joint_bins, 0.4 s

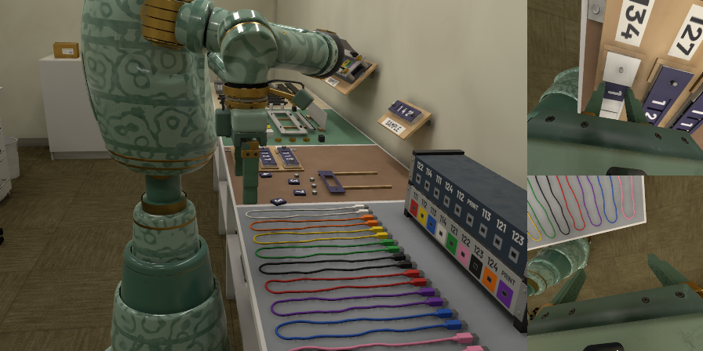R joints 83 15 89 118 55 122 6, 159 -580 289, 0 0 -100, 0 -100 0, 110. L joints 31 76 -74 108 78 -62 -35, 270 404 30, -4 -4 -100, 100 -1 -4, 35. Torso joints 433. Base. Camera 75 -1277 557, 15 93 -34, 99 -15 3

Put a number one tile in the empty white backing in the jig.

128 128 128 128 128 128 128 255 125 128 127 134 110 130 142 62 128 128 128 128
